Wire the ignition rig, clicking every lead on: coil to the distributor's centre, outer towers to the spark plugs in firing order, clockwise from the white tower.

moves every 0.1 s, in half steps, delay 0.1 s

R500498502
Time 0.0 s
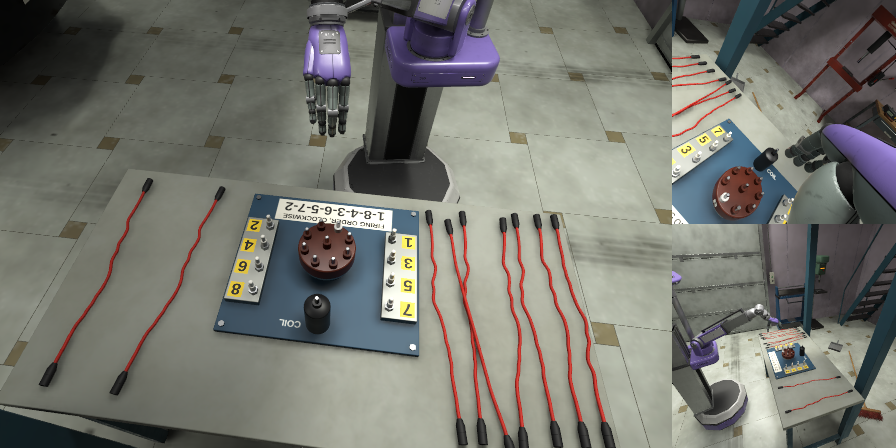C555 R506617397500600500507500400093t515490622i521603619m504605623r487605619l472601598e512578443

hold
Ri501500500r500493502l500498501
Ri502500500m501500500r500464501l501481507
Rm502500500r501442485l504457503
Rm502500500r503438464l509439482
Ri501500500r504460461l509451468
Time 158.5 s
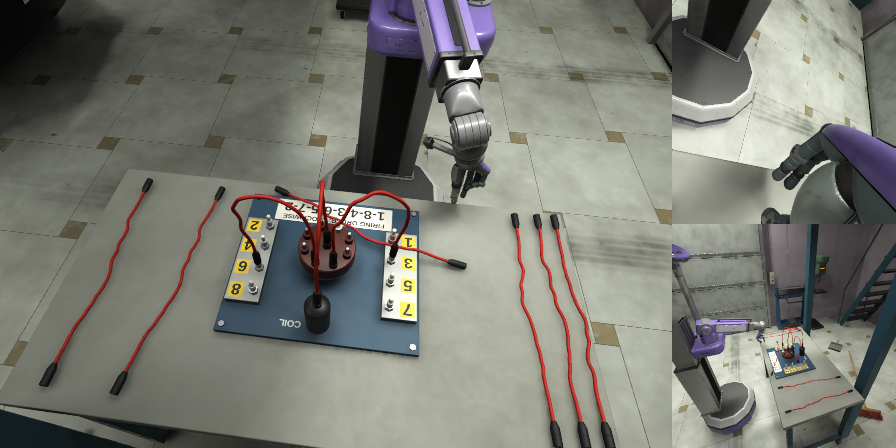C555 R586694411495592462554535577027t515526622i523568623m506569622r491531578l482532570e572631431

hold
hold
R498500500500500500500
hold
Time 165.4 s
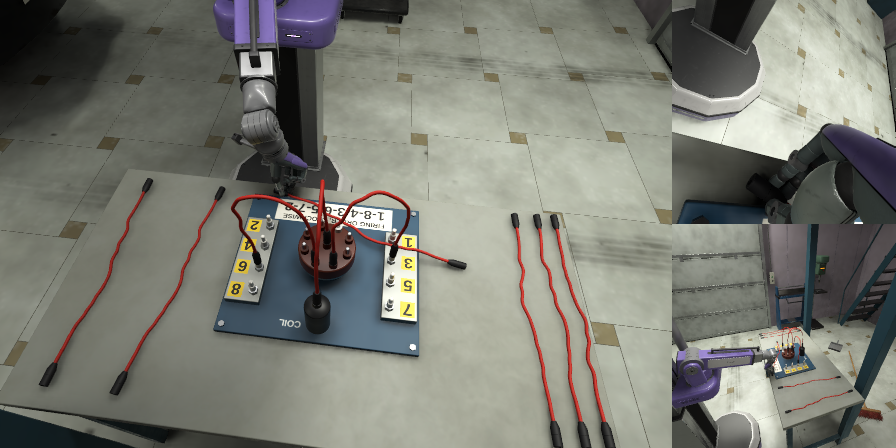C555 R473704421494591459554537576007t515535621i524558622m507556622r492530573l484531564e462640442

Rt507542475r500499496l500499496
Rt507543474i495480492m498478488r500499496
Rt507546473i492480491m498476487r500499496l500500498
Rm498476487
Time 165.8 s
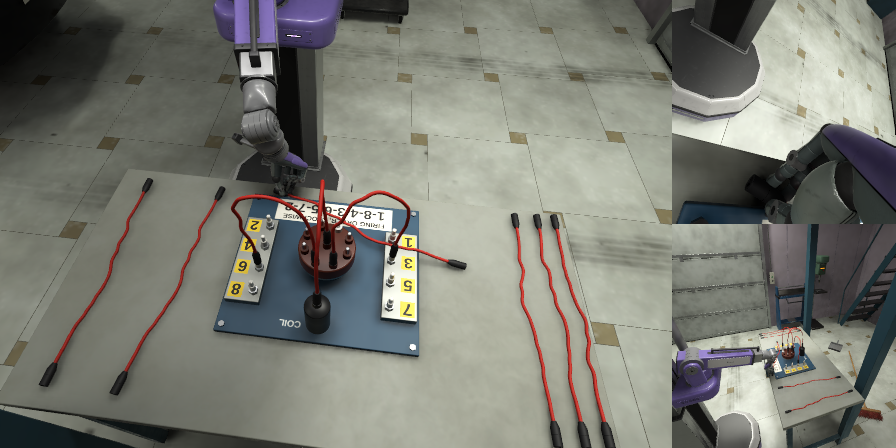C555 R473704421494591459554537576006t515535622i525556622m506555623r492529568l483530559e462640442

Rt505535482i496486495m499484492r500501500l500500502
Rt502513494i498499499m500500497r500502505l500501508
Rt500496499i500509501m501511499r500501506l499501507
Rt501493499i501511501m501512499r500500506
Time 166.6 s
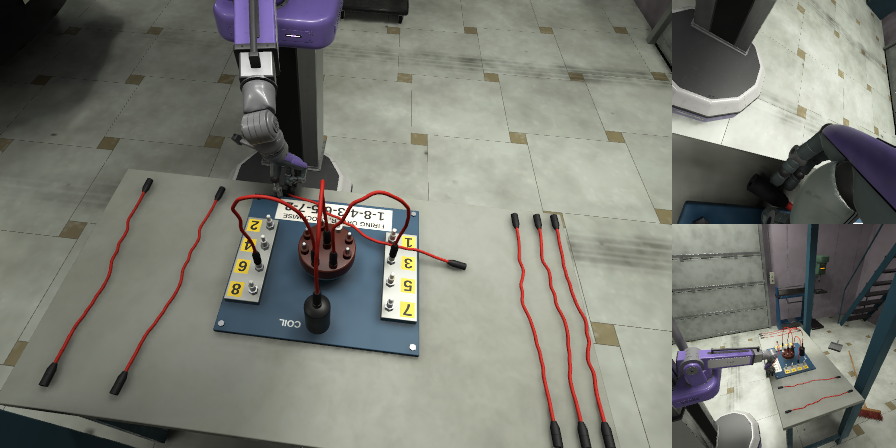C555 R473705421494591460554537576023t515526622i523561622m506567622r491531577l482531568e462640442

R500506500i500514502l500501502
R499508498i500515502l500500501
Ri501516502
Ri502517502m500501501
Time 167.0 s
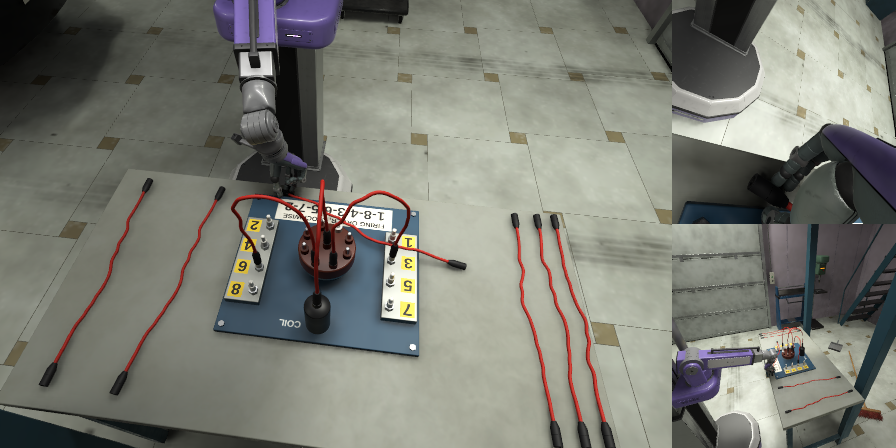C555 R473705421494591460554537576021t515528622i522561622m506567623r491532579l482532570e462640442

R500508498i502518502
Ri502519502
Rt500502500i502511502m500499500
Rt500505500i502502501m500495500
Ri502499500m500494500
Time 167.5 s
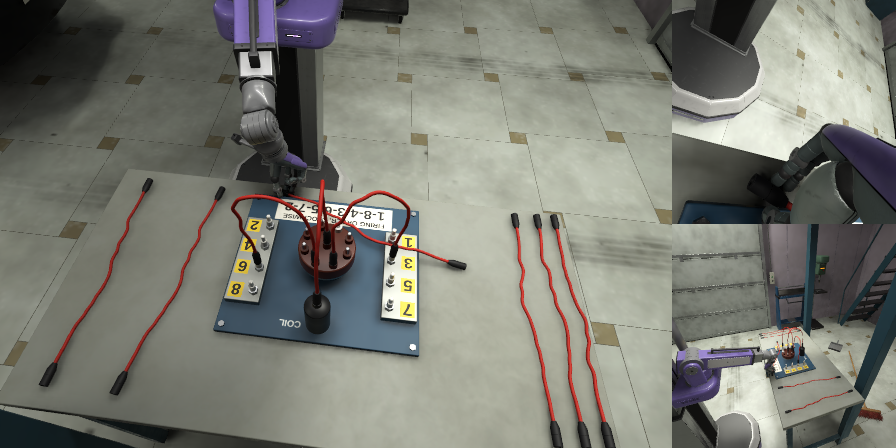C555 R473704421494592460554536576020t515529622i522561622m506566623r491532579l482532570e462640441

Rt499504500i501499500m500495500
Rt499505500i501499500m500494500
Rt499500500i500504501m500494500
Rm500494500
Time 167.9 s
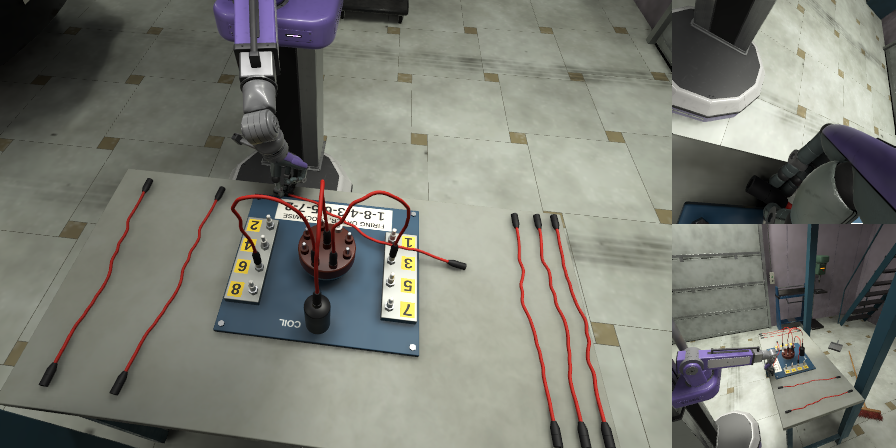C555 R473705421494591459554537576012t515531622i524559622m506559624r491532579l482532570e462640442

Rt501508497i499497499m500496498
Rt503525490i498489497m499489494r500499496l501500498
Rt506539479i497482493m499482489l501499496
Rt507542475i497481492m498481488r500499496l502499496
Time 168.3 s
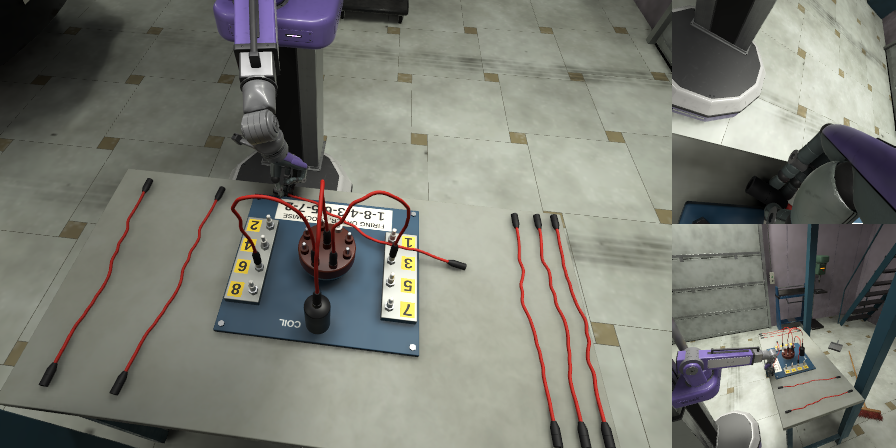C555 R473705421494591459554537576010t515532621i523556622m506556622r491531577l482532569e462640442

Rt507542476i497480492m499480488r500499496l502499496
Rt507540477i497481492m500481489r500499496l502500496
Rt506539478r500499496l501499496
Rt505537481i496483493m498482491r500499496l501499496
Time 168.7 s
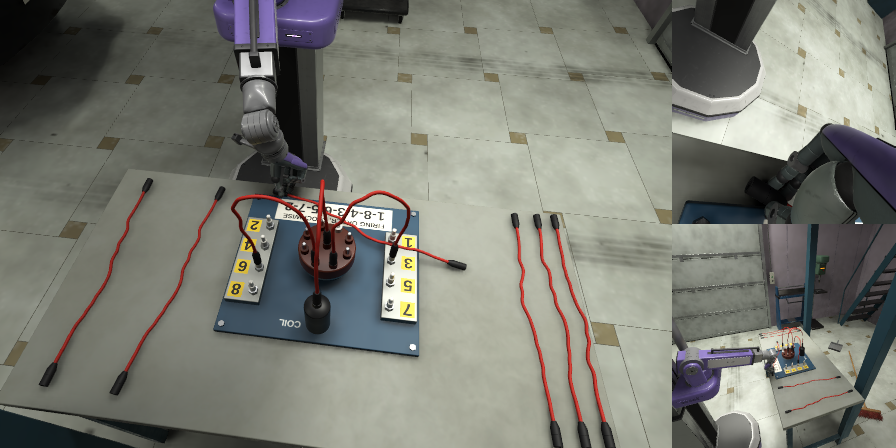C555 R473705421494591459554537575007t515533621i525555621m506555622r491530573l484531563e462640442

Rt505534485i495486494m499483492r500499496l500500497
Rt504529489i496489496m499486494r500499496l500501499
Rt503523493i498491497m499489496l500501501
Rt502518495i498494498m500492497r500500498l500501503
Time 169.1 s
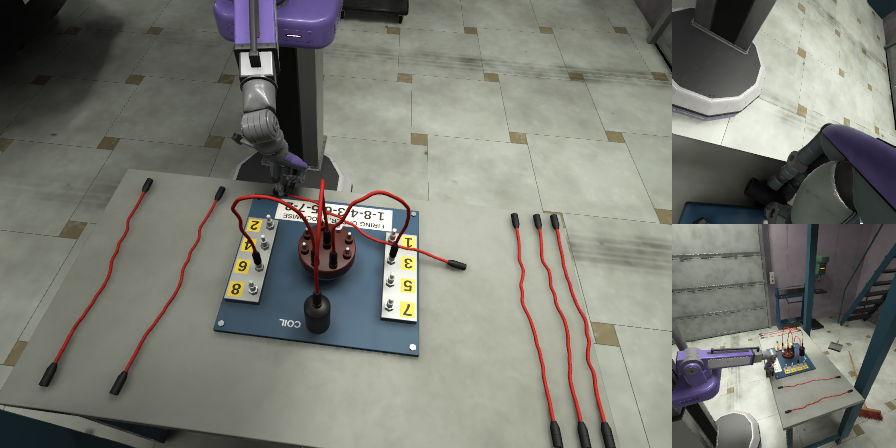C555 R473705421494591459554537575008t514532623i524554621m507555623r491529569l483531560e462640442

Rt502516495i498496499m499493497r500501500
Rt501509497i500503500m500501498r500501503
Rt501500499i500510502m500509500r500502505l500500506
Rt501497499i501512501m500511499r500502505
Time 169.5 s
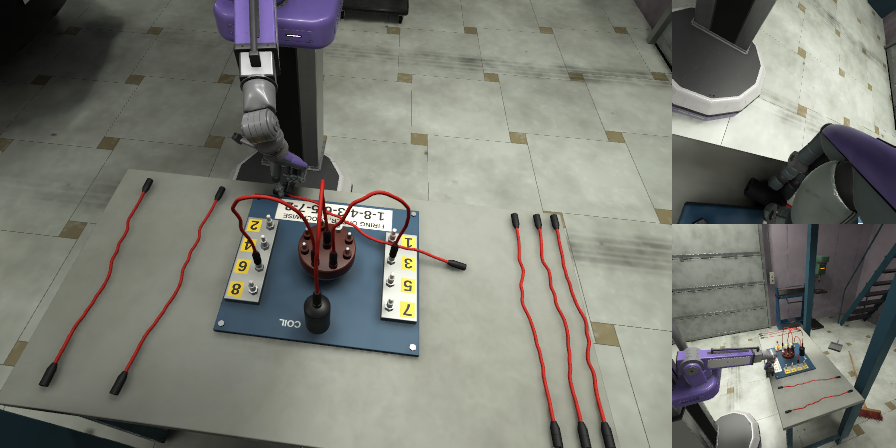C555 R473705421494591459554538575012t514532622i524558622m507558623r492530572l483531563e462640442

Rt501496500i500511501m499510500r500501503l499500504
Rt501496500i500512501r500501503l499500503
Rt501497500i500513502
Ri500514502r500500502l500501504
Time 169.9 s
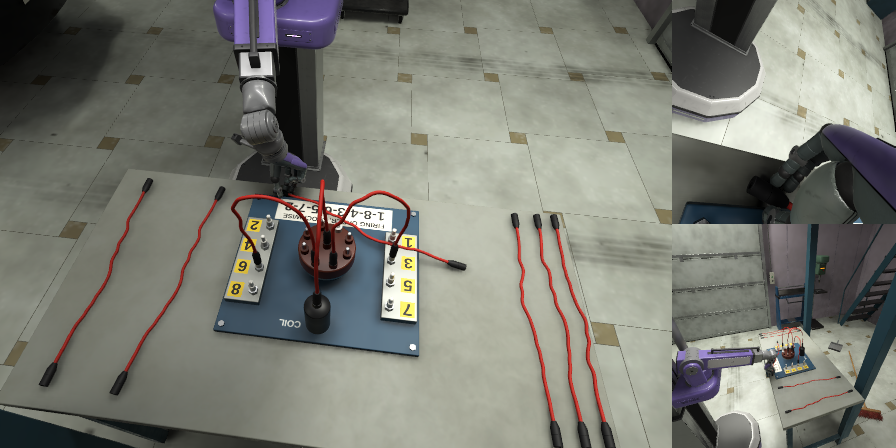C555 R473705421494591460554537576019t515528622i523560621m506565622r492532576l482531567e462640442

Rt500501500i501515502
R503508497t500501500i501517502m501504501
Ri501518502l500501501
Ri501519503
Ri501520503m500504502
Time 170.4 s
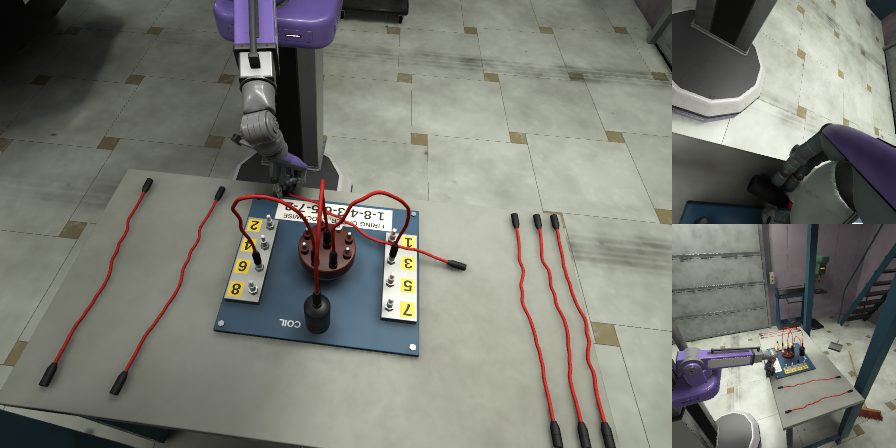C555 R473705421494591460554537576020t515528622i523561621m506566622r492532578l482532570e462640441

Ri502521503m500504502
Ri502523502m500504502
Ri502524501
Rt500504500i502506501m500498500
Rt500505500i501501500m500495500
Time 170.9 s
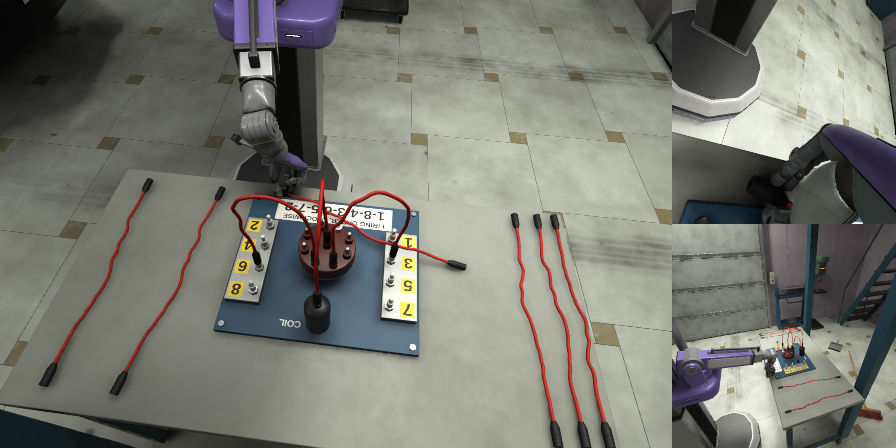C555 R473704421494592460554537576021t515528622i523561622m506567623r492532578l482532570e462640441

Rt500505500i501500500
R499510496t499505500m500495500
Rt499506500m500495500
Rm500495500
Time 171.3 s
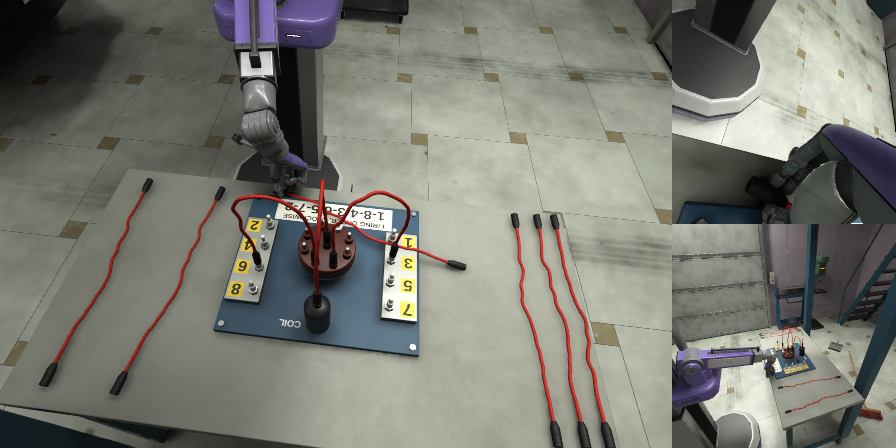C555 R473705421494591460554537576016t516530622i523559622m506562623r492532578l482532570e462640442

Rt500507500m500495500
Rt500502500m499500500
Rt500502499m500501499
Rm500501499
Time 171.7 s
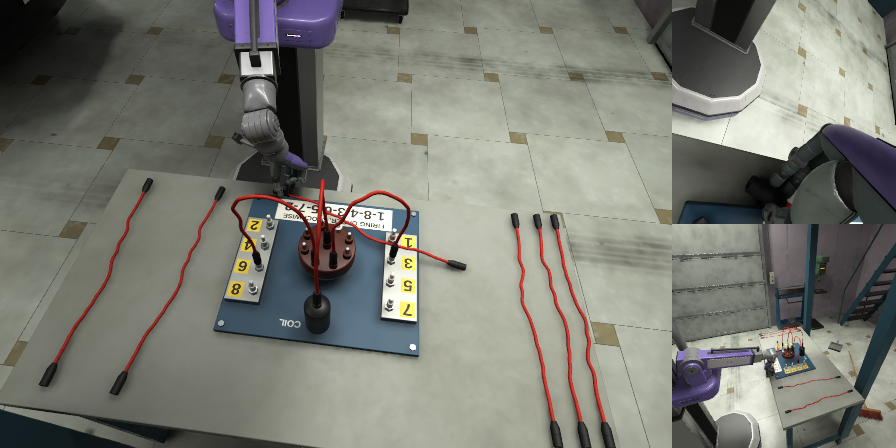C555 R473705421493591459554538575013t515531623i524560622m506558624r492532578l482532570e462640442

hold
Rt500510498i500502501m500497499
Rt502527490i499494498m499488495r500499496l501499498
Rt505540479i497486495m499481490l501499496
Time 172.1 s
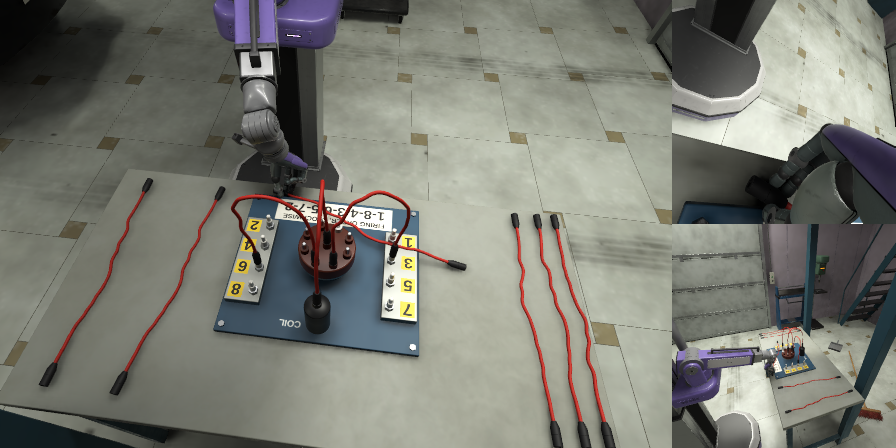C555 R473705421494591459554538575014t515530622i523559622m506559622r492532578l482532570e462640442

Rt506543474i497484493m498481489r500499496l502499496
Ri498485494m500482489r500499496l502499496
Rt507542475r500499496l502500496
Ri498484494m499481489r500499496l501499496
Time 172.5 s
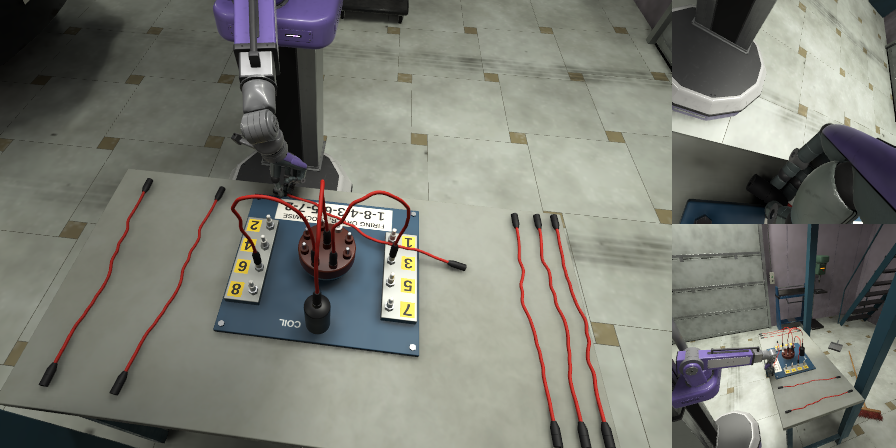C555 R473705421494591459554538575008t515534621i523557621m505556621r492530574l483531565e462640442

Rt506539478i497485495m500482490r500499496l501499496
Rt505535482i497488496m500484492r500499496l500500497
Rt504530486i498490497m500487494r500499496
Rt503525490i499493498m500489495r500500496
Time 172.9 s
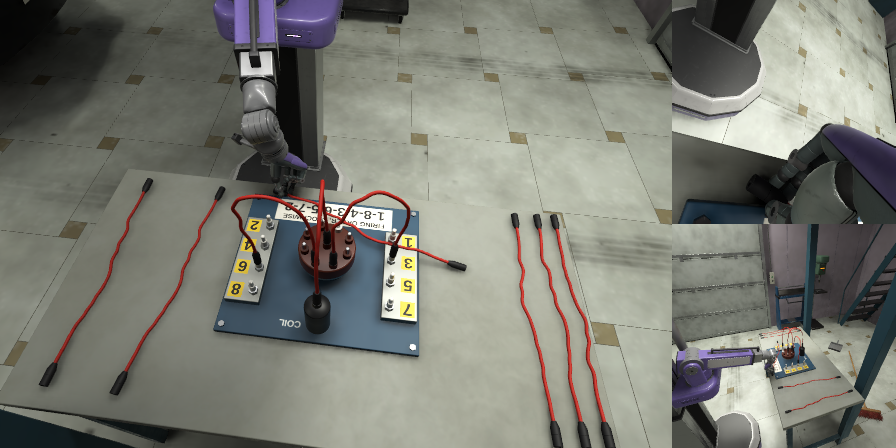C555 R473705421494591459554538575008t515534621i523557622m505556622r492529569l484530560e462640442

R500510498t502520493i499496499m500492497r500501498l500501501
R500508498t501515496i500498499m500494498r500501500l500501503
R499500498t501512498i499500500m500495499r499501502l500500505
R497492497t501512497r499500503l500500505
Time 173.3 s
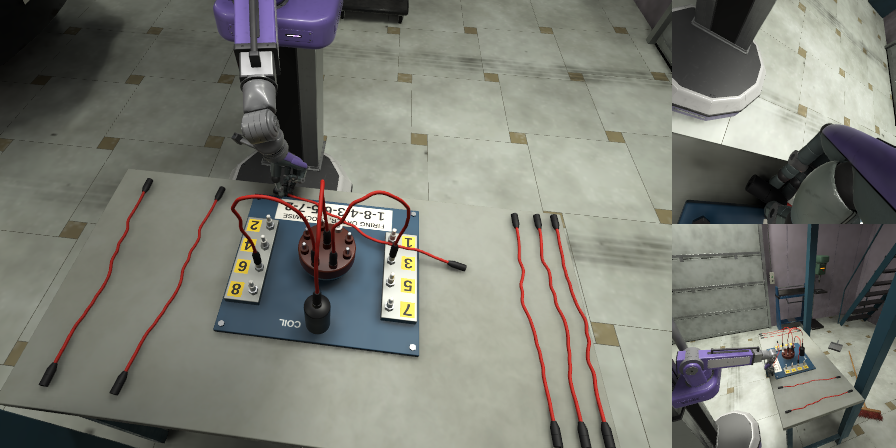C555 R473704421494591459554538575009t515533622i523558622m506557623r492530569l483531561e462640442

R495484495i500498500r499500503l500500505
R494478490504498499500t501512496m500492497r500500501
R491476479516494500500t501513495i500495499
R485478468527488499500t501515495i499495499m499491496l501501501
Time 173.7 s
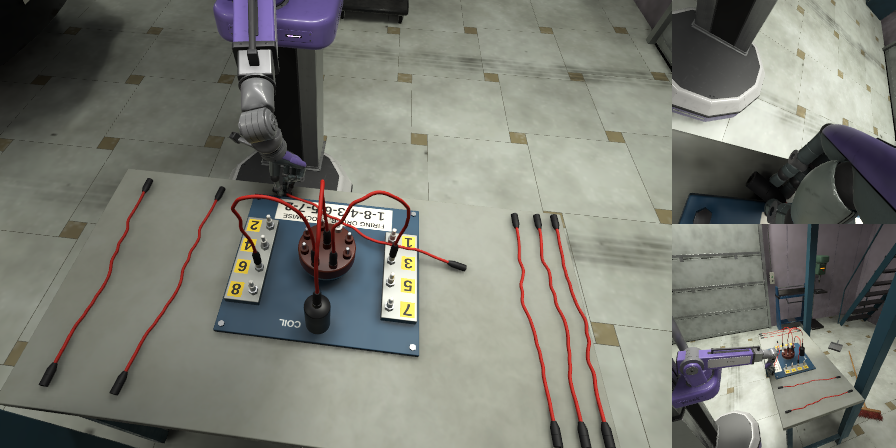C555 R472701419495592462553535577009t516535622i524560622m507558624r491530573l482531565e461637437

R482486458533486500500
R480494458535486500500t501517493i499494498m499490495r500500498l501500500
R483502461533488500500
R487510468528490497500t501519492i499492498m499489495r500500497
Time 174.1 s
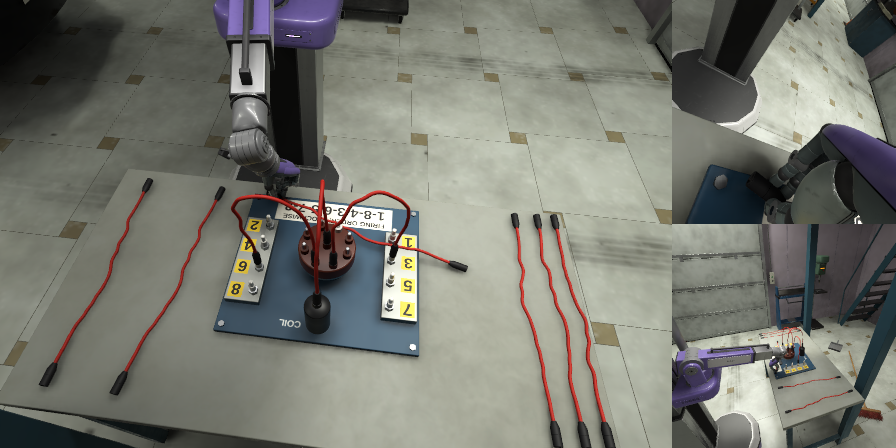C555 R469699413497598482546518587008t516536622i523560622m506558624r492530573l483531565e459638420

R493514480517494498500t501520492m499488495
R496512491t502521491i498491497m499487494l500500499
R496506499
R498502501t502523490i498490497m498486493r500499497
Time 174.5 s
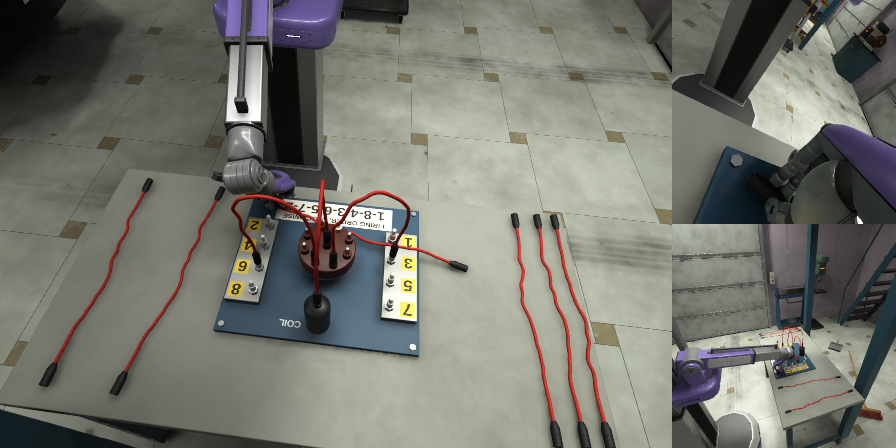C555 R468702408499600495541505591008t516536622i524560622m507558624r492530572l483531564e459643408

Rt502524489i499489497
Rt502525488i499488497m498485493l501500500
hold
Rt501517492i498494498m499492495r500500501l501501502
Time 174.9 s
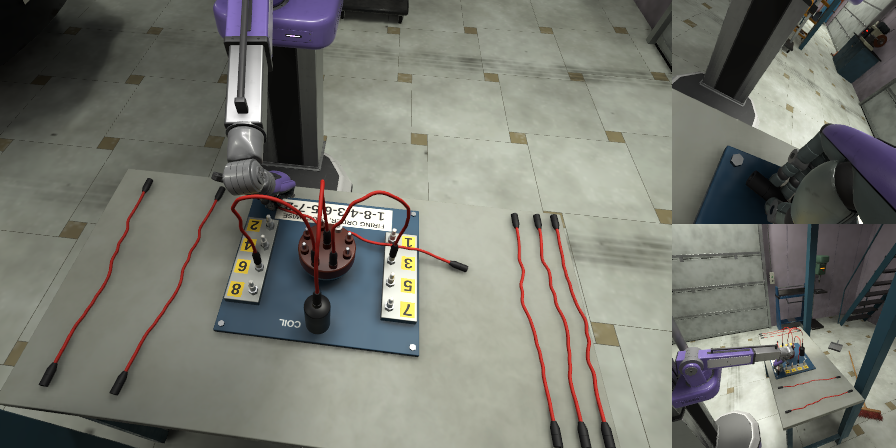C555 R468702408499600495541505591007t516536622i524559622m507557624r492529570l482531563e459643408

Rt500502498i499503500m499502498r499501503l500500504
Rt499493500i500508501m499509499l499502508
Rt499492500i500508501m500510500r500501503
Rt499491500i500507500m498509500r500501503
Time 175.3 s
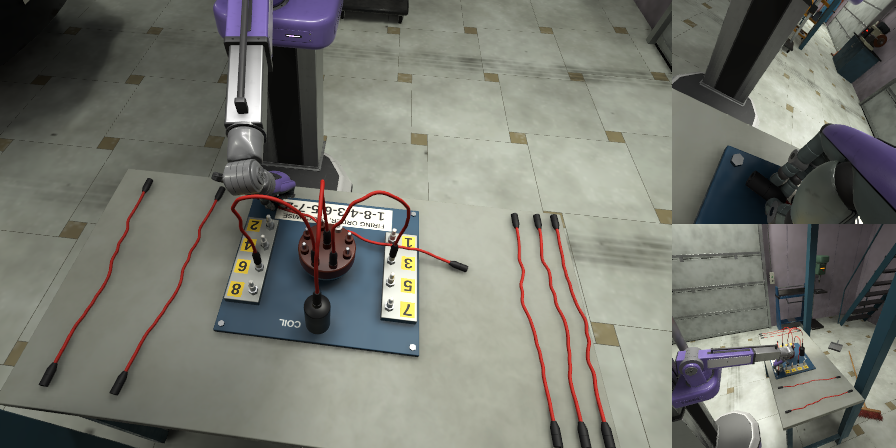C555 R468702408498600495542505591012t516535621i523562623m507561622r491530573l482531566e459643408

Rt500496500i500502500m499503500r500501503
Rt500499500
R498500501r500500502l501500501
R495504503499500498500
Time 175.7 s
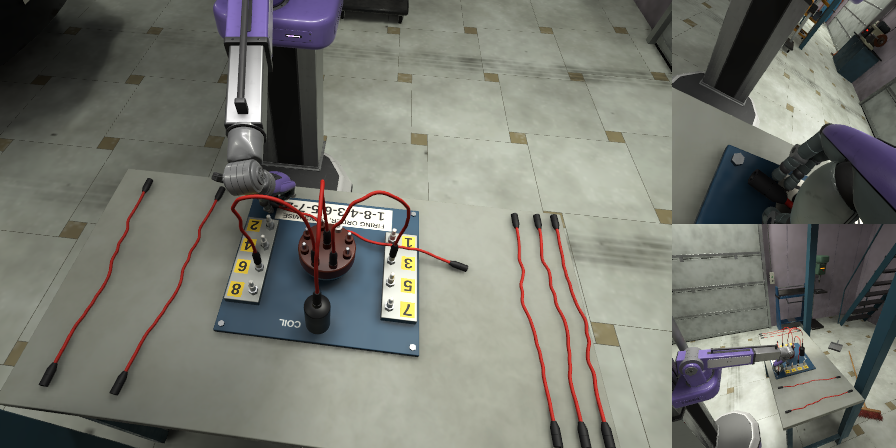C555 R468702408498600495542505591025t515527622i524568623m506568623r492532577l481532570e459644408

R493506502497498497500
hold
hold
Ri500499500
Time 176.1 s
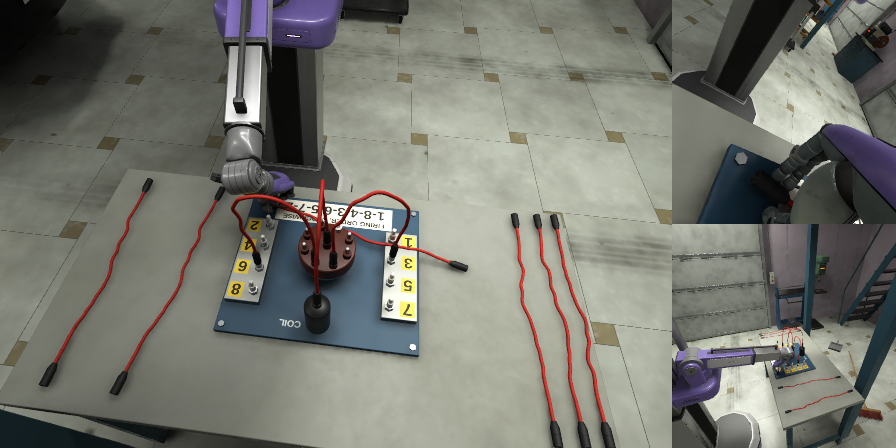C555 R467703408500600494541506591025t515528622i523567623m506567623r492531578l482532571e458644408

Rt500503500i500495499m500497500
Rt500504500i500494499m500496500
Rt500504500m500496500
Rt500504500m500496500
Rt500504500m500496500
Rt500504500m500496500
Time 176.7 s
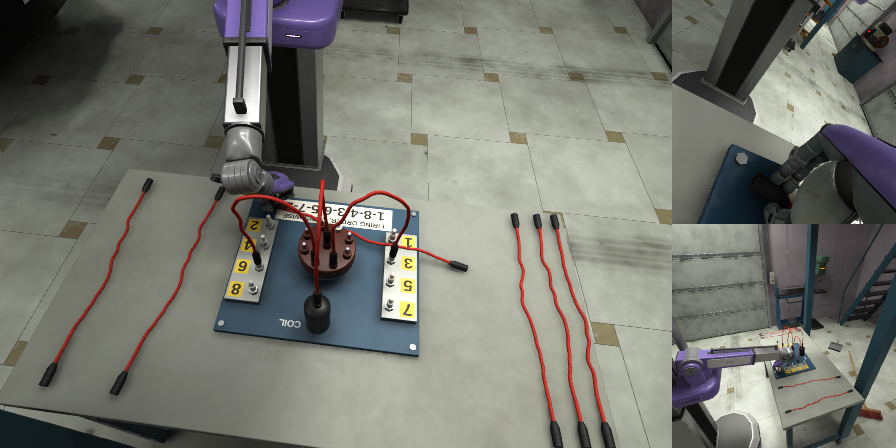C555 R467703408500600494541506591016t515532622i523562622m506563622r492531578l482532571e458644408

Rt500499500m500496500
Rm500499501
Rm500501501
Rm500502500
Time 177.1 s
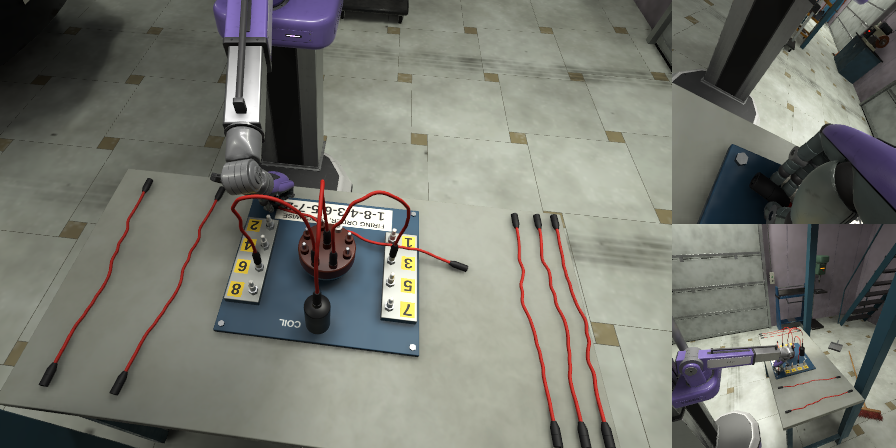C555 R467703408500600494541506591014t515532622i523562622m506560623r492531578l482532571e458644408

Rt501510497m500496498r500500499
Rt503525490i499492498m499488495r500499496l501499497
Rt505537479i498483494m499480490l502499496
Rt506537477i497480492m498478488r500499496
